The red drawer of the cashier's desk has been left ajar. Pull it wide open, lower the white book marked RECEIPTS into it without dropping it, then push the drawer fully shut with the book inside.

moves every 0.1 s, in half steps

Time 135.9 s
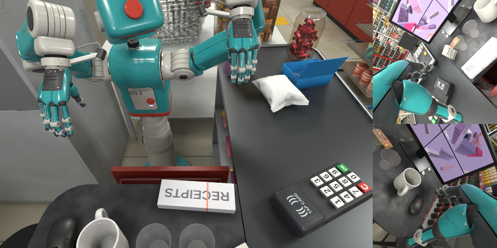C547 R445570323500600500498500400063t510492581i514569582m503570583r492570580l481569568e411563372 L521562345500600500502500600063t510508581i514431582m503430583r492430580l481431568e536567394

R497500503 L497498503
R499498504 L497500503
R499492504e506504491 Le503498499
R499486504e506502490 L499500502e506496500
R496480505e506496490 Le510494502
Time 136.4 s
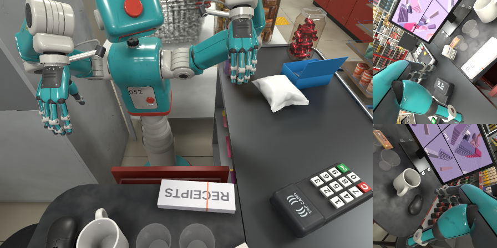C547 R445569323500600500498500400063t510492581i514569582m503570583r492570580l481569568e411562371 L521562345500600500502500600063t510508581i514431582m503430583r492430580l481431568e536567394

R498476506e507488492 Le512492503
R499470504e509482493 Le513490505
R497466503e511478494 Le514488508
R497462503e510474496 L497502503e514486508
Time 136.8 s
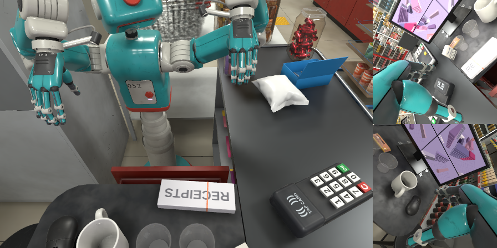C547 R445563323500600500498500400063t510492581i514569582m503570583r492570580l481569568e412558369 L521562345500600500502500600063t510508581i514431582m503430583r492430580l481431568e539564396

R499460504e510470496 Le514484508
R499460504e512468496 Le513482510
R497460503e512468498 Le511480509
R497458503e512468498 Le510480508
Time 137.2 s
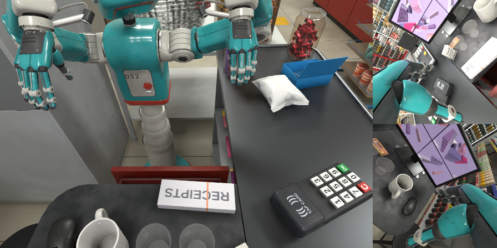C547 R445553323500600500498500400063t510492581i514569582m503570583r492570580l481569568e414551369 L521562345500600500502500600063t510508581i514431582m503430583r492430580l481431568e542561398

R497460503e512468498 L499498504e510480508
R497462503e512470498 L499498504e508480507
R497466503e512474498 Le506482507
R499470504e512476498 Le505484504
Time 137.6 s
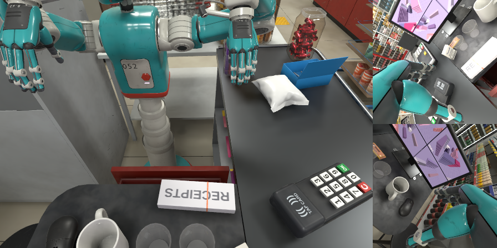C547 R445546323500600500498500400063t510492581i514569582m503570583r492570580l481569568e416545369 L521562345500600500502500600063t510508581i514431582m503430583r492430580l481431568e545557401

R499476504e512482498 Le503486503
R497482503e512486498 L497496503e501488503
R497488503e510492497 Le500490500
R499492504e510498497
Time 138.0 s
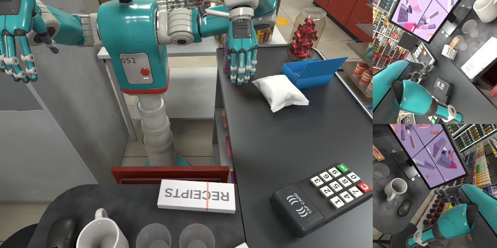C547 R445541323500600500498500400063t510492581i514569582m503570583r492570580l481569568e417542369 L521562345500600500502500600063t510508581i514431582m503430583r492430580l481431568e545555402

Re510502497
hold
hold
L497500503t500499500i500501500m500501500r500501500l500501500
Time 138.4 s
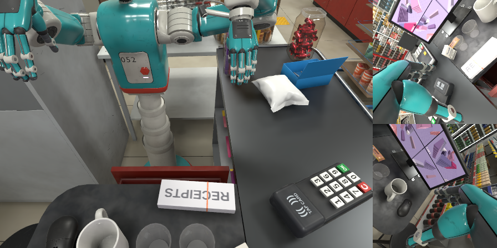C547 R445541323500600500498500400063t510492581i514569582m503570583r492570580l481569568e418542368 L521562345500600500502500600063t510508581i514431582m503430583r492430580l481431568e545554402

L493518506t500488501i500512501m500512500r500512500l500509504
L487544510501500503500t500486501i500513501
L481570516502502505500t500487500i500512500m500512500r500511500l500508503
L475590518502502505500t500490500i500510500m500512500r500512500l501509501
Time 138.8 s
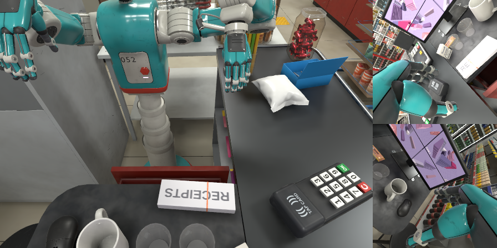C547 R445541323500600500498500400063t510492581i514569582m503570583r492570580l481569568e418542368 L519571346498600501503499600042t510495582i514443583m503442583r492441580l481440571e547559404

L475602520502500505500t500499500i500502500m500504500r500507500
L473604519502500505500t501483497i500508499m500506499r500508500l500508500
L470604520504502506500t500495500i500505500m500504500
L470604520503502508500
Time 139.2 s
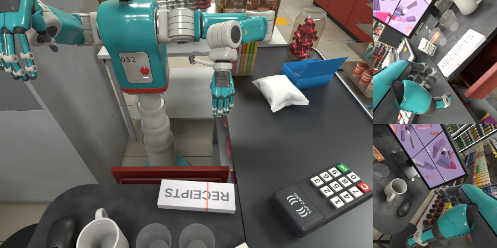C547 R445541323500600500498500400063t510492581i514569582m503570583r492570580l481569568e418542368 L513594350494600503504497600022t510483581i514452583m503450582r492451580l482450572e548567409

L467604517501502507500t501483494i500511497m500507498
L464602516501500507500t500501500i500500499m500501500
L460598514496498509500i500498500
L456596513486496514500
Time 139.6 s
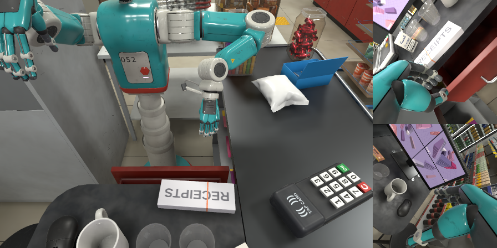C547 R445541323500600500498500400063t510492581i514569582m503570583r492570580l481569568e418542368 L506617353488599503504497600016t510480581i514455582m503453582r492452580l482451572e548569407

L451592510478494517500e486520449
L447590509474492522500e478540437
L441588507471490523500t500501500e469560433
L438586505471490525500e456580439
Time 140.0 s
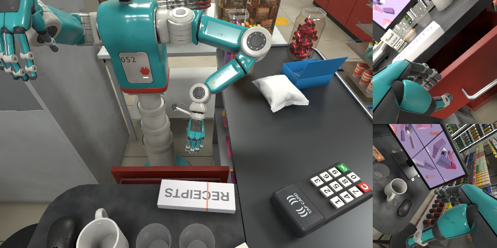C547 R445541323500600500498500400063t510492581i514569582m503570583r492570580l481569568e418542368 L494637354474596485497515599022t510485582i514453583m503452583r492452580l482451572e544577395

L438582505471490525500e448588453
L442574505474492522500e444586469
L455554505481494516500e453566483
L470536505487496512500
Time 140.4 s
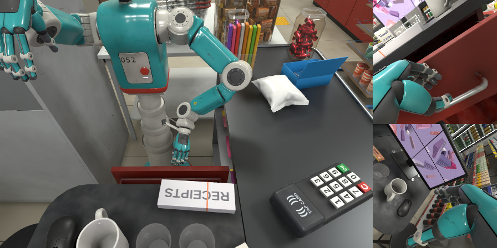C547 R445541323500600500498500400063t510492581i514569582m503570583r492570580l481569568e418542368 L482652354462586466488531594022t510485582i514453583m503452583r492452580l482451572e533595387

L486518503
hold
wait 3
L497498501
hold
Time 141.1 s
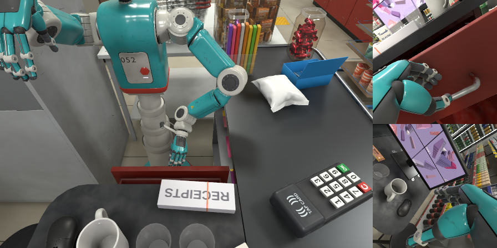C547 R445541323500600500498500400063t510492581i514569582m503570583r492570580l481569568e418542368 L480655354460584464486534593022t510485582i514453583m503452583r492452580l482451572e531597387

L499496504
hold
hold
L497500501
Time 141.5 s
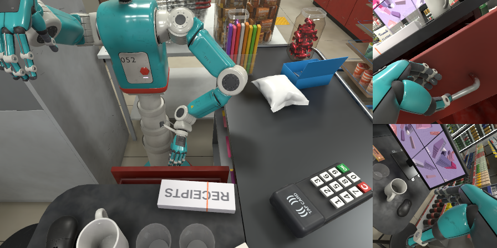C547 R445541323500600500498500400063t510492581i514569582m503570583r492570580l481569568e418542368 L480655354460584464486534593022t510485582i514453583m503452583r492452580l482451572e531597387

L497502501
L499512497
L499524493
L497532492e483522506
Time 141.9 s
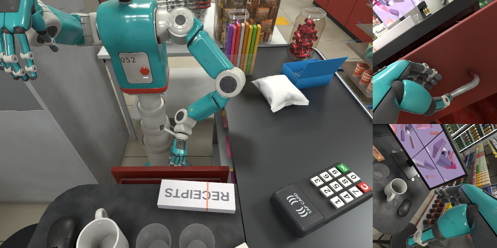C547 R445541323500600500498500400063t510492581i514569582m503570583r492570580l481569568e418542368 L480658353459584464486534593022t510485582i514453583m503452583r492452580l482451572e529599387

L499536491
L499536493
L499528493t500496500i500504500m500505500r500505500l500505500
R497500503 L497516497
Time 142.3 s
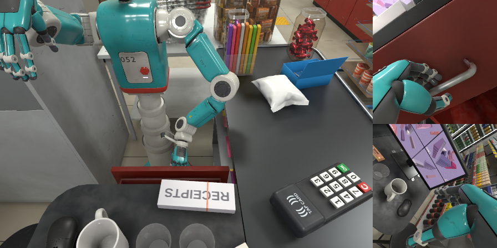C547 R445541323500600500498500400063t510492581i514569582m503570583r492570580l481569568e418542368 L480665351459584464486534593021t510485582i514454583m503453583r492453580l482452572e525603388

L498506499t500496500i500504500m500505500r500506500l500505500
L497502501t500496500i500505500m500505500r500506500l500505500
L499500504m500505500l500505500
L500500517t500497500i500505500l501500500
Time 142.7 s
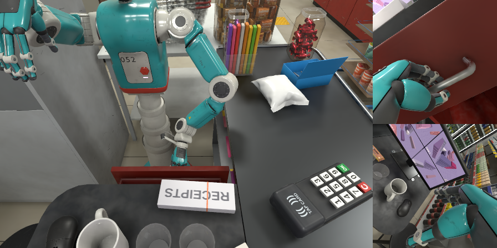C547 R445541323500600500498500400063t510492581i514569582m503570583r492570580l481569568e418542368 L480666351460584463486534593010t510479582i514459583m503460583r492461581l481457572e525604388

L498500536t500496500i500501500l501499500
L500500558t501489496i499508497m500504498r500503499l501502500
L501498574t504473484i499518492m500509495r501505498l500502500
L501498584t507465469i499526485m501514492r501508497l500503499e507510525
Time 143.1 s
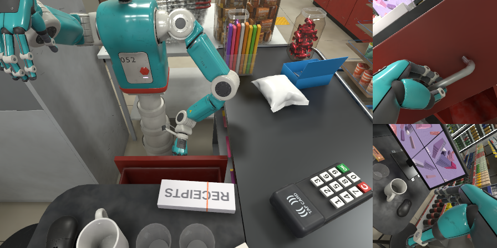C547 R445541323500600500498500400063t510492581i514569582m503570583r492570580l481569568e418542368 L480666363460584464486534593002t510473580i513460583m502461583r492462580l482455572e527605393

L500498586t507467469i499526484m501514492l500504499e506510524
L502496587t508467468i500526483r501507497e503512529
L502494587t509468470i499527483m502512494e506512539
L500494580t508470474i499524486m501510495r500504499e506510543
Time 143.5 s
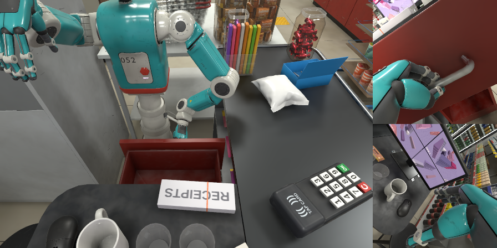C547 R445541323500600500498500400063t510492581i514569582m503570583r492570580l481569568e418542368 L480667380460584464486534593000t509472580i514462582m503466581r493465579l482458572e527608399

L500492569t507474480i499520490m500506497r500501500e505508536
L501492552t506478487i499516493m501503499e502506522
L500494537t504485493i500511496m501501500l500501500
L500492522t501494498i499504498m500501499r500501500
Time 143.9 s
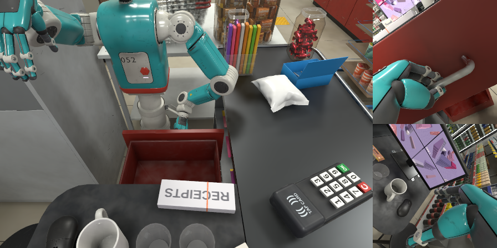C547 R445541323500600500498500400063t510492581i514569582m503570583r492570580l481569568e418542368 L481667390460584464486534593000t509473580i515461583m502465583r492464580l481457572e528610405

Lt500501500i499500500m499501499r500500499l500499500
Lt500502499i499498499m499498498r500498500l500497500
Lt500503499i500496499m499497498r500496500l500496500
Lt501508500i500493499m499490499r500491500l500493500
